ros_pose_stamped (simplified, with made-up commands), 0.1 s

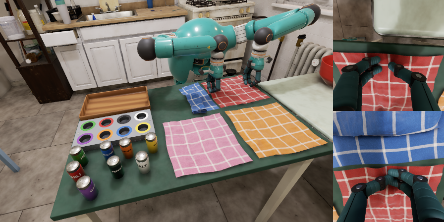R 448 -75 11, 1 -1 -100, -100 0 -1, 0, tips 0 2 135, 12 7 140, -12 6 141. L 445 131 17, 1 0 -100, 100 1 1, 14, tips 0 8 143, 12 -26 146, -12 -21 146. Base. Camera 1133 -426 480, -78 12 -61, 20 98 -6
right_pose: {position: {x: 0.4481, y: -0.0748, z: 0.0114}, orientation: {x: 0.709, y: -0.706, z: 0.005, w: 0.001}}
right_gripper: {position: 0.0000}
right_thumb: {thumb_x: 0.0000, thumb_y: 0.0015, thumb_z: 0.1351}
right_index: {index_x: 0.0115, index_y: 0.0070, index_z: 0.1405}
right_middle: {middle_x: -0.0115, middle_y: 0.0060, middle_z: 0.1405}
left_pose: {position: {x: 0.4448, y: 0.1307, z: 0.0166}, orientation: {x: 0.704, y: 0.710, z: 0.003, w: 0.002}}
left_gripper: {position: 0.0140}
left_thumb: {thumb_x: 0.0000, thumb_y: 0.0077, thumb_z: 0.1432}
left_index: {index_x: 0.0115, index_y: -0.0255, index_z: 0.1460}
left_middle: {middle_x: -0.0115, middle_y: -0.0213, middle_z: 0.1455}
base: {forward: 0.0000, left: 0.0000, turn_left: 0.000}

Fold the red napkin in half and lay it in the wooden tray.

right_pose: {position: {x: 0.4486, y: -0.0747, z: 0.0115}, orientation: {x: 0.709, y: -0.705, z: 0.005, w: -0.001}}
right_gripper: {position: 0.0075}
right_thumb: {thumb_x: 0.0000, thumb_y: -0.0106, thumb_z: 0.1457}
right_index: {index_x: 0.0115, index_y: 0.0135, index_z: 0.1469}
right_middle: {middle_x: -0.0115, middle_y: 0.0123, middle_z: 0.1468}
left_pose: {position: {x: 0.4470, y: 0.1309, z: 0.0122}, orientation: {x: 0.704, y: 0.711, z: 0.005, w: 0.005}}
left_gripper: {position: 0.0000}
left_thumb: {thumb_x: 0.0000, thumb_y: -0.0163, thumb_z: 0.1284}
left_index: {index_x: 0.0115, index_y: 0.0009, index_z: 0.1373}
left_middle: {middle_x: -0.0115, middle_y: 0.0005, middle_z: 0.1374}
base: {forward: -0.0001, left: 0.0002, turn_left: 0.000}
